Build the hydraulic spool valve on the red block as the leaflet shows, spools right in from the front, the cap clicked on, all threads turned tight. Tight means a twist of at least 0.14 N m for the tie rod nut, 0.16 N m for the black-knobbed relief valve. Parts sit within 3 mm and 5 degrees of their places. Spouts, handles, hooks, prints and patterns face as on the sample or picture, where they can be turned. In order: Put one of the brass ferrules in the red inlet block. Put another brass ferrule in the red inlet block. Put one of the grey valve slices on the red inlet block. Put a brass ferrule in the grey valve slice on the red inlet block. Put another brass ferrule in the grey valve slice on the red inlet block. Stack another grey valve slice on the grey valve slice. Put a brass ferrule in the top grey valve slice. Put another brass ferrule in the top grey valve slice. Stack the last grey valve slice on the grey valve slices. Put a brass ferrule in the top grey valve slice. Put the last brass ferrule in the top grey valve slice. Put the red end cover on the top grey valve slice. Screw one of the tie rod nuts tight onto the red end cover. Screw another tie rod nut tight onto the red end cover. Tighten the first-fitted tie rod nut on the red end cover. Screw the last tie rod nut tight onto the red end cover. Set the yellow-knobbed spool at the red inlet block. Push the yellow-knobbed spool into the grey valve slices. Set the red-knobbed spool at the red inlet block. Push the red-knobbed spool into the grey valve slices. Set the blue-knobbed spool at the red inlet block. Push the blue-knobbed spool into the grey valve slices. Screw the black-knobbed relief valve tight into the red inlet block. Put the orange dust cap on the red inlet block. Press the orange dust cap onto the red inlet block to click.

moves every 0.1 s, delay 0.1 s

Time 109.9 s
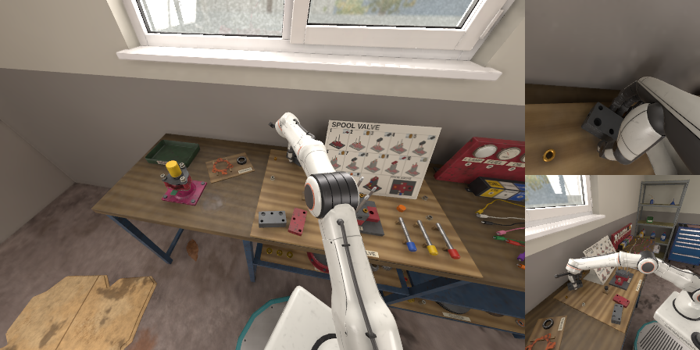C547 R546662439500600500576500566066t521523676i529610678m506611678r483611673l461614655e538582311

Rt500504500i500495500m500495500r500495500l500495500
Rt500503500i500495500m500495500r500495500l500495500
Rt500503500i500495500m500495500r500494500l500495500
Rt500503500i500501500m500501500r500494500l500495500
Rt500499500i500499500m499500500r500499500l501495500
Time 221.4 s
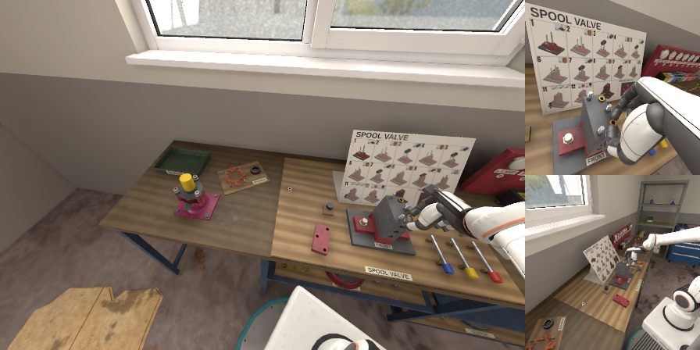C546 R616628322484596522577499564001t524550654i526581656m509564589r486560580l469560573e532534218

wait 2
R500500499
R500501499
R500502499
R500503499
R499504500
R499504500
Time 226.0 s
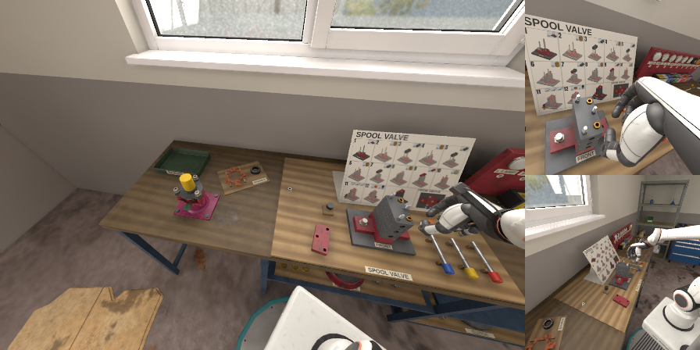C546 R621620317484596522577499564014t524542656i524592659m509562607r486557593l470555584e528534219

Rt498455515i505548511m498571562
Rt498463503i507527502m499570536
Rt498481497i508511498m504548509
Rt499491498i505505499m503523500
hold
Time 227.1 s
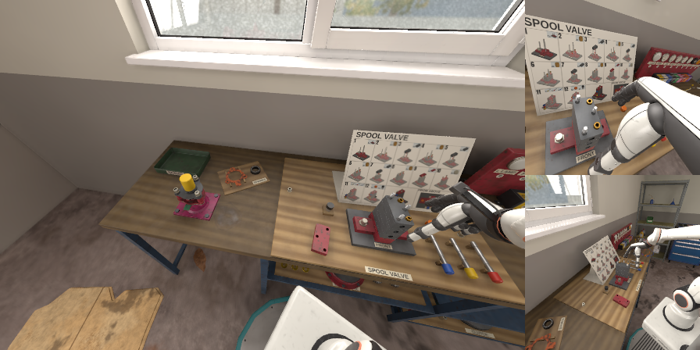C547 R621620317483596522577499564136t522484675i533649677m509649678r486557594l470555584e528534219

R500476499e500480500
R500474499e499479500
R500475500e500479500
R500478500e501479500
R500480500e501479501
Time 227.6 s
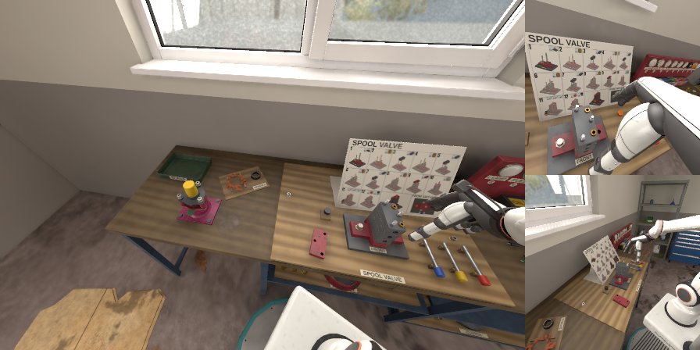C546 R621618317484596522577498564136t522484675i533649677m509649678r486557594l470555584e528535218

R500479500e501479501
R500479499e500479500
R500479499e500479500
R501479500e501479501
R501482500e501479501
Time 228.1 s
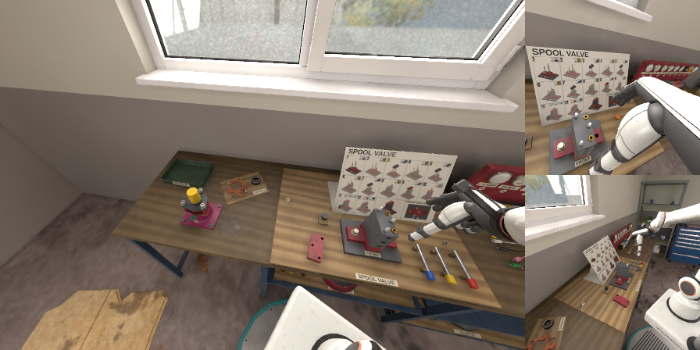C546 R621618317484596522577499564136t522484675i533649677m509649678r486557594l470555584e528535218

R500488500e502480501
hold
hold
R500500499
hold
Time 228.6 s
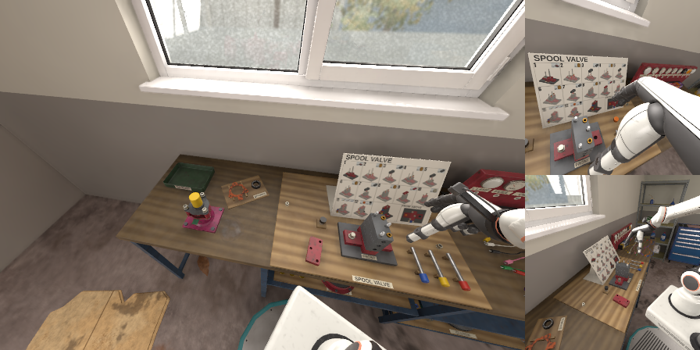C546 R621621317484596522577499564136t522484675i533649677m509649678r486557594l470555584e529534219

hold
B500498500
B498489500
B495474500
B492460500
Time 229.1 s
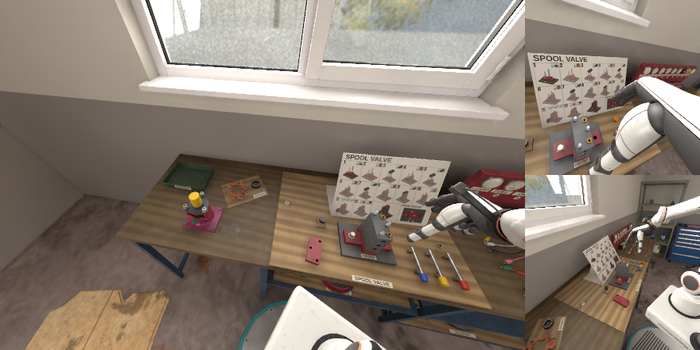C547 R621620316484596522577499564136t522484675i533649677m509649678r486557594l470555584e529534218

B491453500
B491455500
B493466500
B496482500
hold
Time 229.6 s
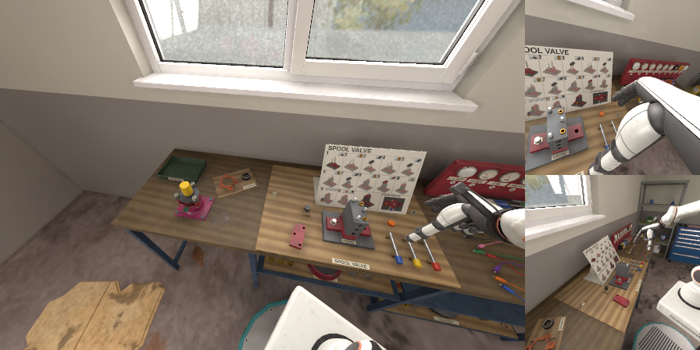C546 R621620317483596522577499564136t522484675i534649677m509649678r486557594l470555584e528534220

hold
hold
hold
hold
hold
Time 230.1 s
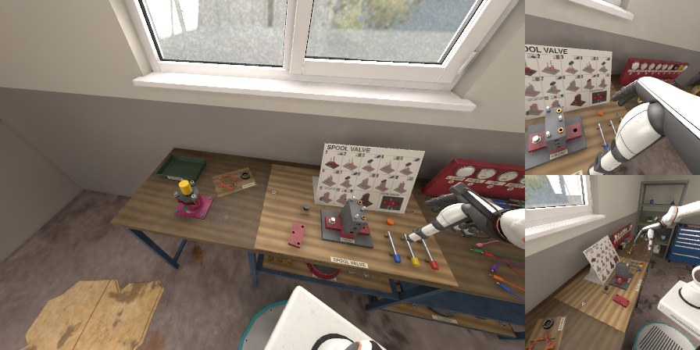C546 R621620317484596522577499564136t522484675i534649677m509649678r486557594l470555584e528534219

hold
R498495500t500504501i500493501m500496500
R495492501500502500500t500509501i500488501m500490500
R485499503499505499500t499513501i500486501m500488500
R476510506498508499500t499513500i500488500m500488500
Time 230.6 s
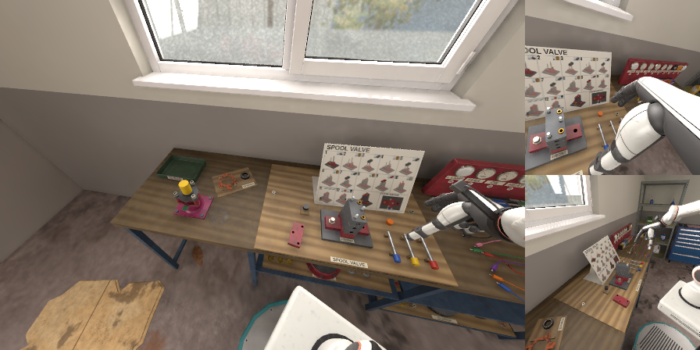C546 R620618317484596522578499563133t522489676i533641678m509645678r486557594l470555584e527535217

R472515508498509499500t500512500i500489500m500488500
R472514508498508499500t500513500i500489500m500488500
R473514508498508499500t500514500i500489500m500488500
R473514508498509499500t500512500i500489500m500488500
R472516508498509500500t500511500i500489500m500488500
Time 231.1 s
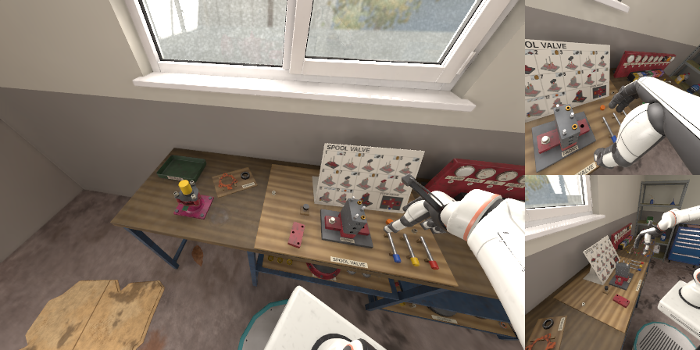C546 R606625321489597521587499550092t521510677i533622678m509625678r486557594l470555584e528537206

R472517508497509500500t500503500i500495500m500495500
R471519509497510500500t500503500i500496500m500495500
R467522511497511500500t500503500m500496500
R463525512497513499500
R461527512497514499500t500509499i500495499m500496499r500501499l500500499
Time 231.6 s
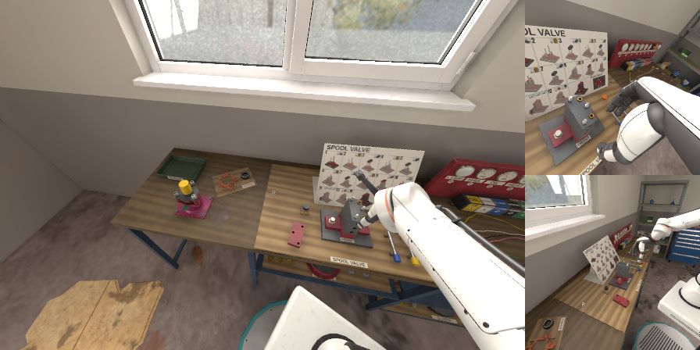C546 R590636325495598517595499532071t521520677i533611678m509612678r486557594l470555584e541536205

R460529513496514501500t500501500i500499500m500499500r500501500l500500501
R460531512496513502500i500501500
R460532512496514502500m500501500
R461532511496514502500
R462533511496514502500
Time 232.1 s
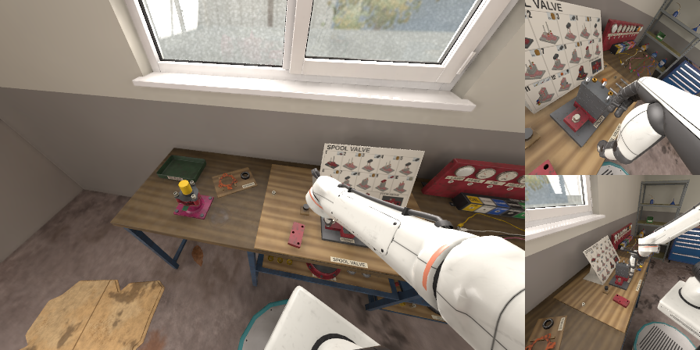C547 R568651331501599512600498506066t521523677i533610678m509610678r486558594l469555585e548531231

R463534511496514502500
R464534511496514503500
R464534510496514503500
R466534509496514503500
R470531509496513503500
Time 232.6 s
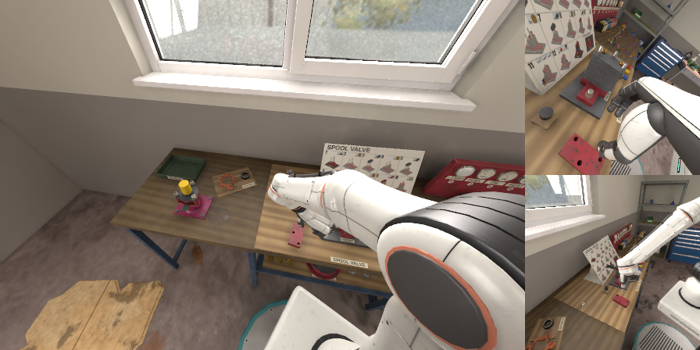C547 R548669337503600504598498480067t521522677i533611678m509610678r486558594l469555585e538537262

R476528507497510503500
R486522504499505503500
R495516501500502503500
R500508500
hold
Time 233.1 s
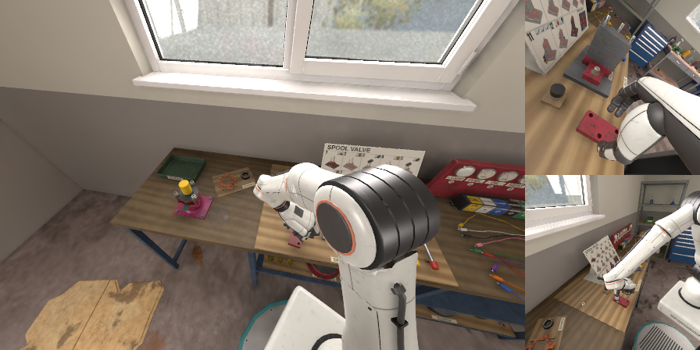C547 R537683339502600500594498465067t521522677i533611678m509610678r486558594l469555585e530546278

hold
R501499499
hold
hold
R501505499
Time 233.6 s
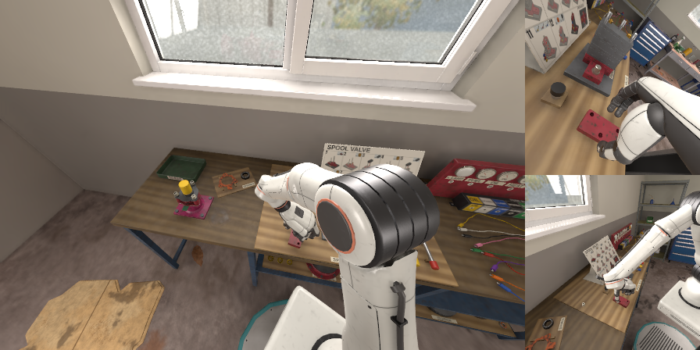C547 R537683340500600500594500465067t521522677i533611678m509610678r486558594l469555585e530546278

R502511499
R503516498500501500500
R502517499
R501515499
R500512499
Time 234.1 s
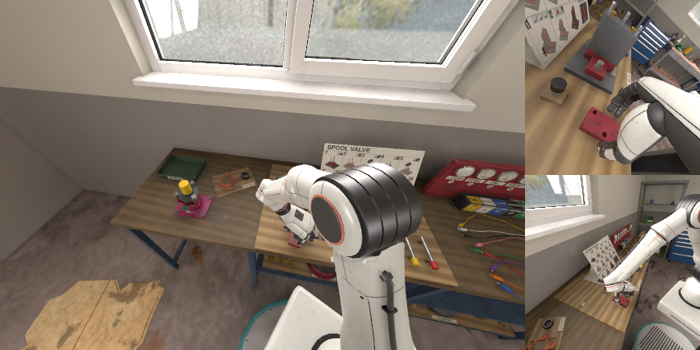C547 R538690339500600500593500464067t521522677i533611678m509610678r486558594l469555585e529549282

R500507499
hold
hold
R501499499t500503500i500497500m500498500
Rt500505500i500495500m500496500
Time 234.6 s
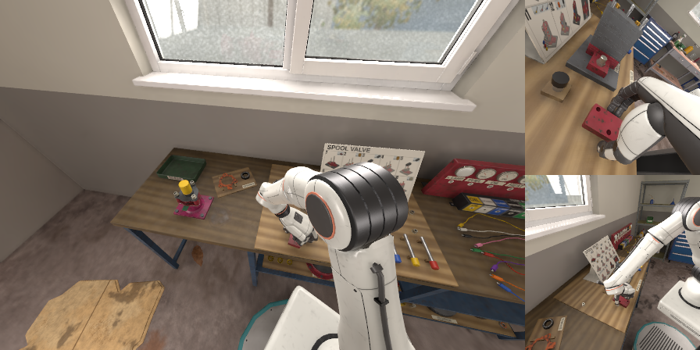C547 R538693339500600500593500464067t521523677i533611678m509610678r486558594l469555585e529551284

Rt500505500m500496500
Rt500504500i500495500m500496500
Rt500504500i500495500m500496500
Rt500504500i500495500m500496500
Rt500504500i501500500m500496500
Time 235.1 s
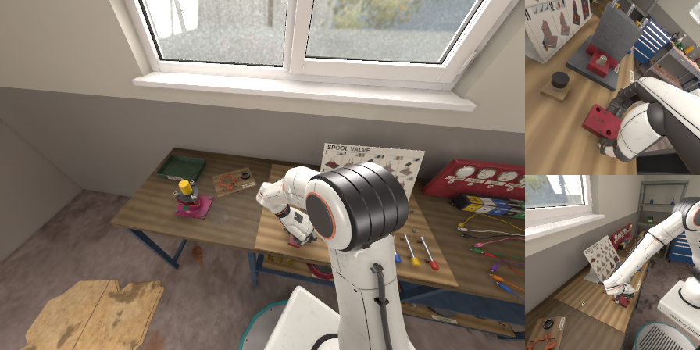C547 R538693339500600500593500464053t521529677i533603678m509604678r486558594l469555585e529550284

Rt500506499i500497499m500498499l501500499
Rt502521496i499489498m500492498r500500497l501501497
Rt503535490i498482496m500485495r500500496l501501496
Rt503539488i498480495m499482494r500500496
Rt503539488i498479495m499481494r500500496l501501496
Rr499500496
Rr499500496l500501497
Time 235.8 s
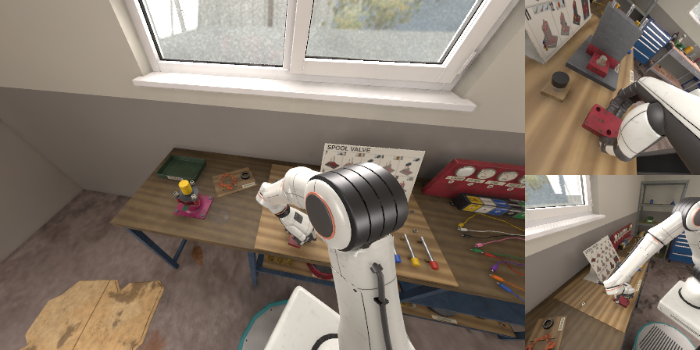C547 R538694339500600500593500464049t521532676i534602678m509602677r486558589l470557580e529551284

Rr500501496l500500497
R501497499r500501496l500501497
R500491499
R500483499t504539488r500501496l500501497
R501478500500498500500
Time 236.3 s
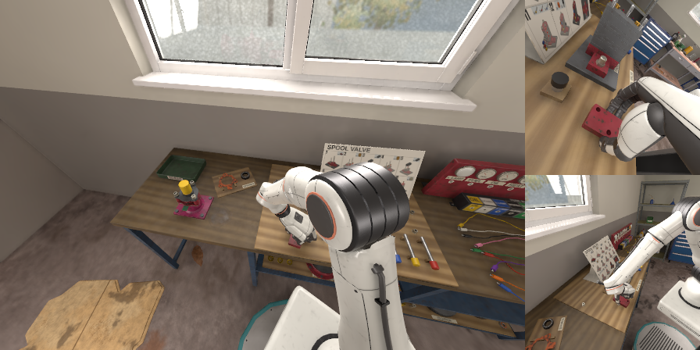C547 R538693339500600500593500464049t521532676i534602678m509602678r486558583l469558575e529550283

R503476499500495500500
R505479500500490500500r499502499l500501499
R507482500500485500500
R508485501500482500500
R509485501501481500500
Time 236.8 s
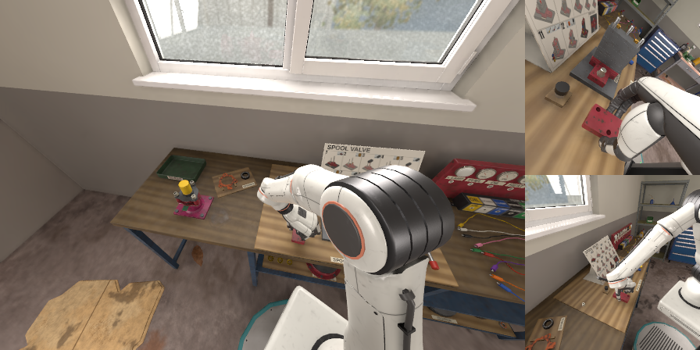C547 R540683340500600499598500478049t521532676i534602678m509602678r486560580l469560573e532544275

R509485500501482500500
R509485500500482499500
R508485501500482499500
R508485501501481500500
R509484500501481500500
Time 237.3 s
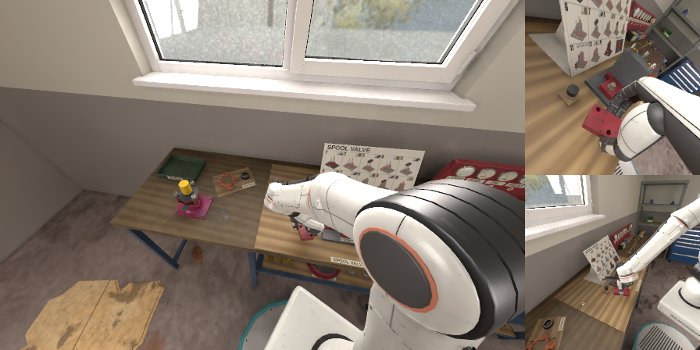C547 R544677341500600499599500514049t521532676i534602678m509602678r486560580l469560572e537538264

R509484500501481499500
R509484501500482499500
R509485500500482500500
R509485500501482500500
R509485500501482500500
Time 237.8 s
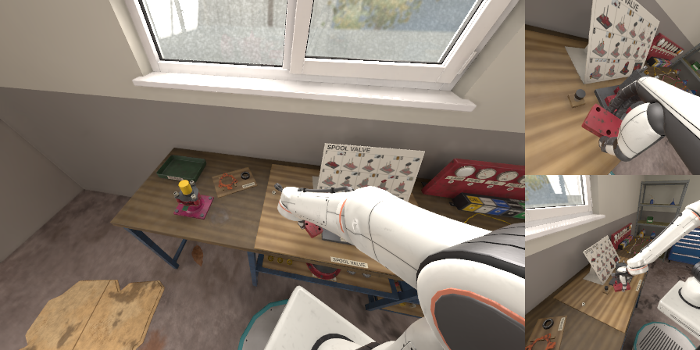C547 R549670342500600499588501548049t521532676i534602678m509602678r486560580l469560572e543533250

R508484501501482500500
R509484501501481500500
R509485500500481499500
R510485500500482499500
R510485501501482500500
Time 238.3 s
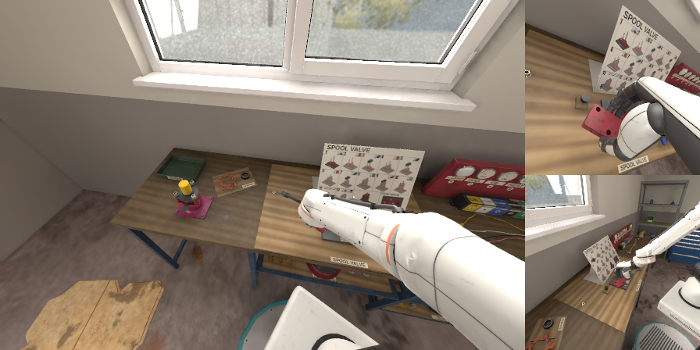C547 R553663342500600499565500576049t521532676i534602678m509602678r486560580l469560572e547531237

R510486501501482501500
R509488500500484500500
R509489500500486500500
R508489501501488500500
R507491501501490500500
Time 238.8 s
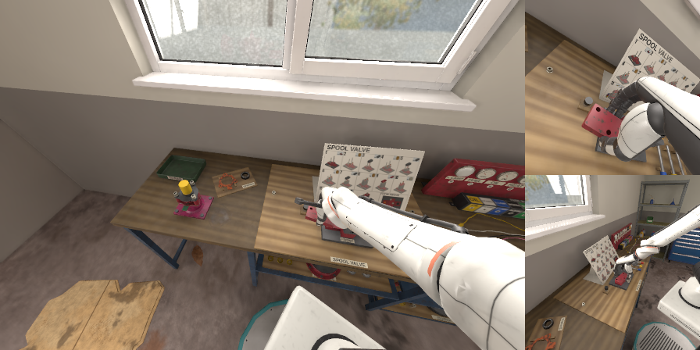C547 R558658343500600499538501593049t521532676i534602678m509602678r486560580l469560572e547531229

R506492500500491500500
R506493499500492500500
R505493500500492500500
R505493500500491500500
R506492500500491500500
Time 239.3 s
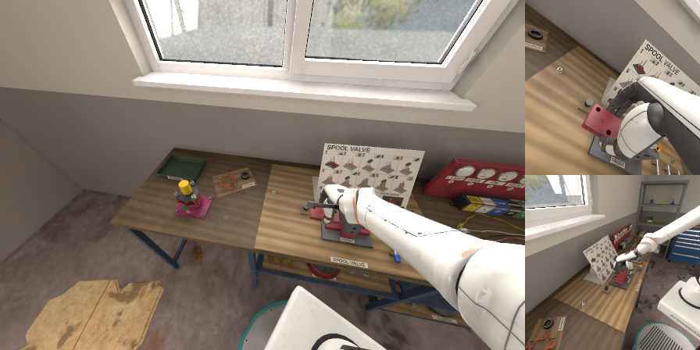C547 R561655344500600500521500598049t521532676i534602678m509602678r486560580l469560572e547531227

R506492500501492500500
R505492500501491500500
R506493499500490500500
R508491500500488501500
R509490501500486501500
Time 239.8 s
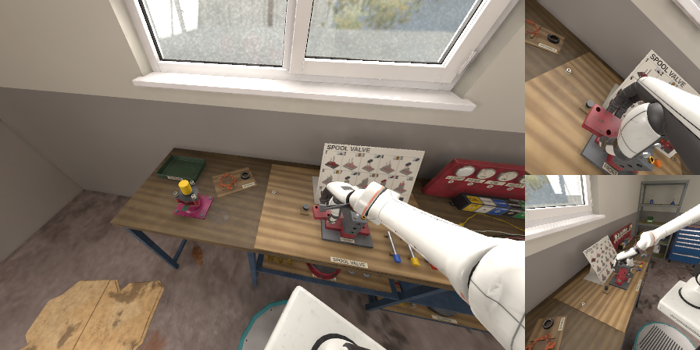C547 R564653345500600500504500600049t521532676i534602678m509602678r486560580l469560572e546531228

R510488501500484500500
R511489501500482500500
R512488501500481500500
R512488501500481500500
R512488501500482501500
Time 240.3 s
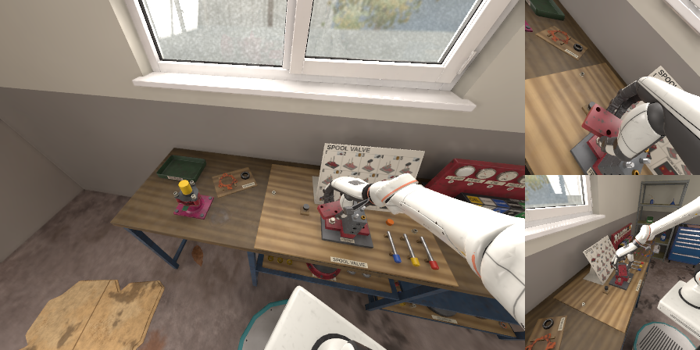C547 R569648346500600500473500596049t521532676i534602678m509602678r486560580l469560572e548531233

R512489501499482501500
R512490501499481500500
R513491501500481500500
R514492501500481500500
R514493501499481500500
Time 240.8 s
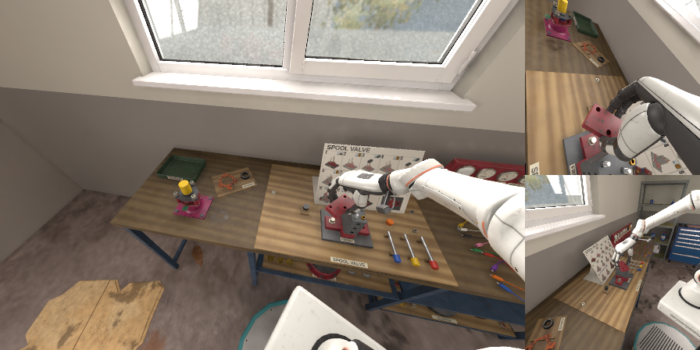C547 R576644347500600501441499581049t521532676i534602678m509602678r486560580l469560572e554532243

R514493501499482500500
R514493501499482501500
R514493501499481501500
R514493502499481500500
R514493502499482500500t505539488r500501499
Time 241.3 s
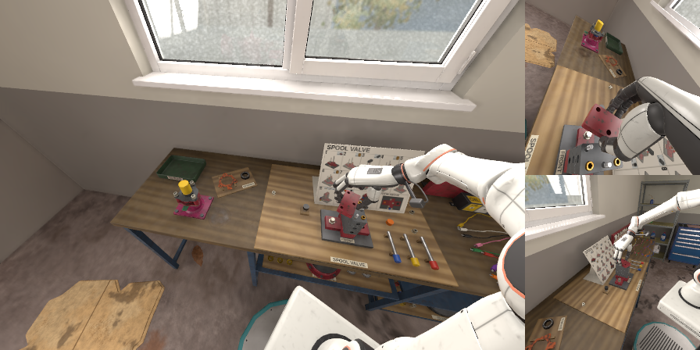C547 R583641348499600501416499555049t521532676i534602678m509602678r486560580l469560572e563536255

R513493501499482500500
R513494501499482500500
R512494501499484500500
R509497500499488500500
R504500499499493499500
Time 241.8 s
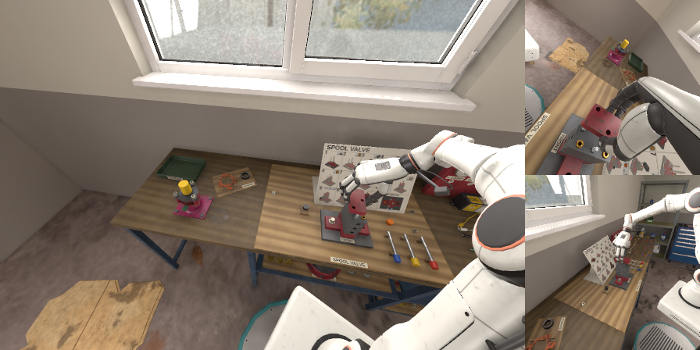C547 R590639350499600500403499524049t522532677i534602678m509602678r486561579l469560572e570541265

R501501499
R500499499500499500500
hold
R500496499500500500500
hold
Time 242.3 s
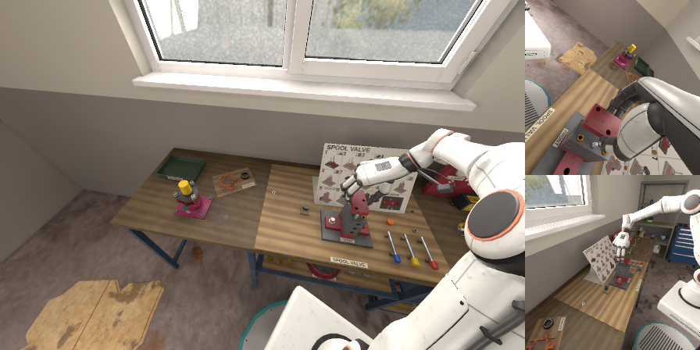C547 R592640350499600500401499517049t523532677i534602678m509602678r486561579l469560572e572543268

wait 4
R499496498
hold
Rt503539488i497478495
hold
hold
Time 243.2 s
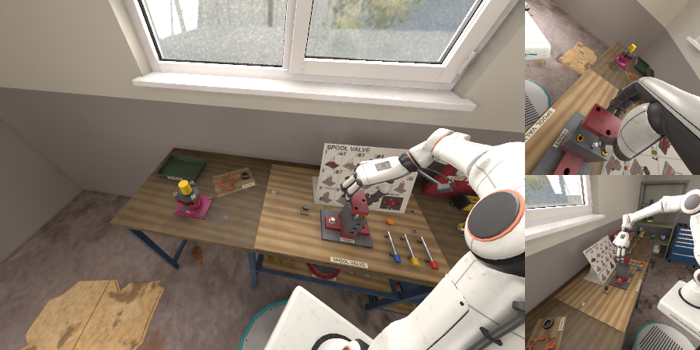C547 R591640350499600500401499517049t522532677i534602678m509602678r486561579l469560572e572543268

R504501498500499500500
R508505497
R511507497500499501500
R510507497500499501500
R506506497500499500500
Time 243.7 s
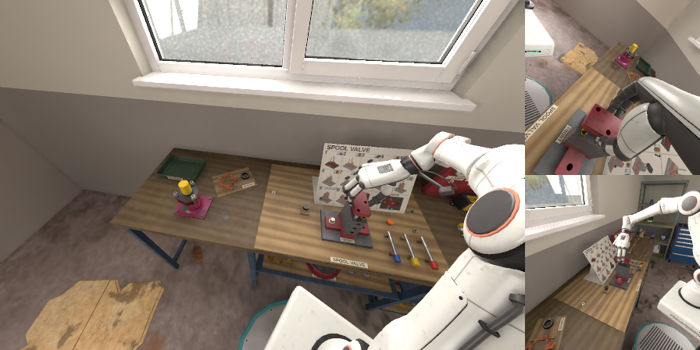C547 R595643350499600500401499516049t522531677i533602678m509602678r486561579l469560572e574544269

R502503498
R500502499
R500503499t502539488
R499504499
R499504499
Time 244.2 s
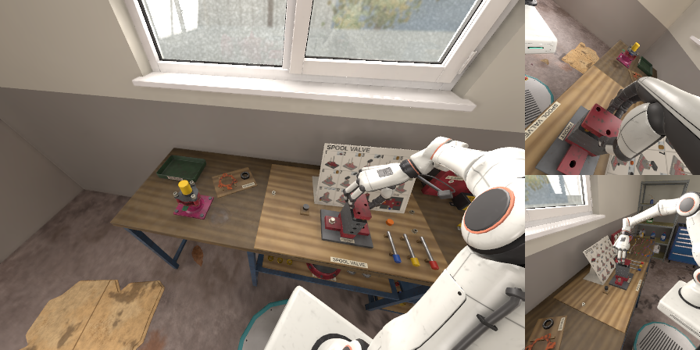C547 R596647349499600499401499515049t522531677i533602678m509602678r486561579l469560572e575545271

R499505499
R500507499
R500507499
R500506499
R500506499
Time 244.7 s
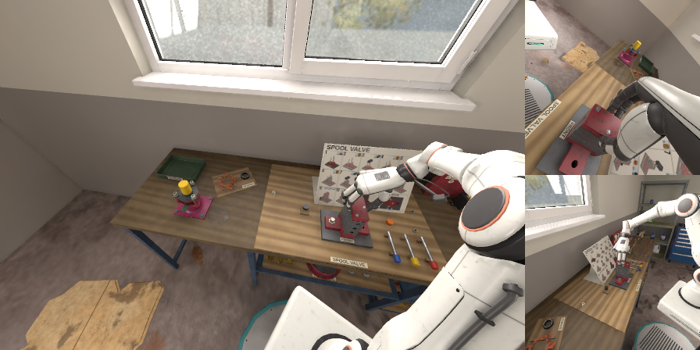C547 R596652349499600499401499515049t522531677i533602678m509602677r486561579l469560572e576546272

R500507499
R500504499
R500501499
Rt501539488
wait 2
R500504499t500530492i498484496m500486495
Rt500510498i499494499m500495499
Rt500499500i500501500m500501500
Rt500499500
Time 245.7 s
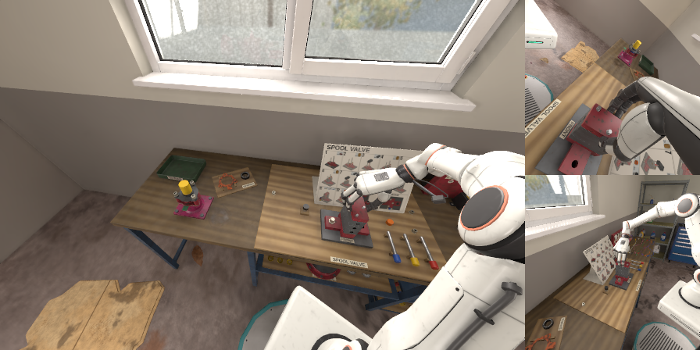C547 R596652350499600500401499515050t522531676i533602678m509602677r486561579l469560572e577547273

R500503499t500499500i500502500m500502500
Rt500499500i500502500m500502500
Rt500494500i500505500m500506500r500499502l500499502
Rt499491500i500507500m500508500l500500504
Rt499494500i500505500m500505500r500497508l501498505
